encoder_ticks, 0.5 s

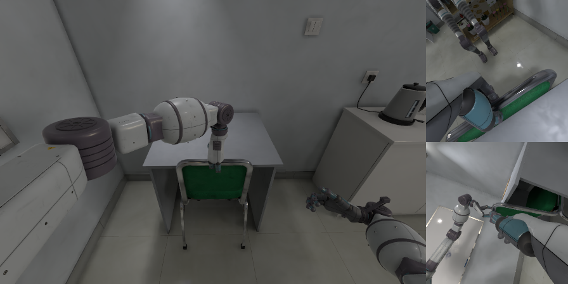R joints 58 35 -6 40 125 -114 -5, 626 -423 738, -59 78 22, 78 62 -10, 0, tips 83 117 98, 33 100 129, 7 105 137. L joints 113 13 -94 62 93 -87 -132, 865 -7 793, 47 -2 -88, 88 -1 47, 9, tips 24 -49 152, 30 -78 156, 6 -79 156. Torso joints 381. Base. Head 0 35. Camera 240 1 1347, 81 0 -58, 0 -100 0
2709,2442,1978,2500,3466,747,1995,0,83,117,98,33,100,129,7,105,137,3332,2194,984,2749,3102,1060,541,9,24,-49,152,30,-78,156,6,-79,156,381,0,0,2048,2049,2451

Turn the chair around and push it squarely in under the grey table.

2704,2444,1980,2508,3468,748,1997,0,83,117,98,33,100,129,7,106,138,3338,2201,988,2767,3103,1054,553,0,23,-59,148,29,-61,150,6,-68,152,381,1,0,2048,2049,2452
